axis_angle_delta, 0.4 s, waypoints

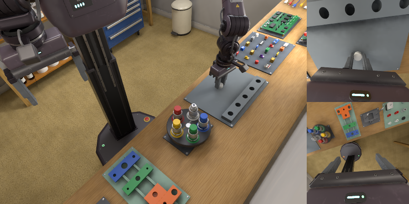R 394 -204 1258, 0 0 -100, 0 -100 0, 110. L 378 380 879, 0 0 -100, 3 -100 0, 25. Base. Camera 813 -184 1581, -58 29 -76, 55 83 -10

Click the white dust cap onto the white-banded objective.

right position: 0.0 0.0 0.0
left position: 3.2 -9.9 10.7; rotation: 0.51 0.84 0.19 0.1; gripper: 0.0
base: 0.0 0.0 0.0
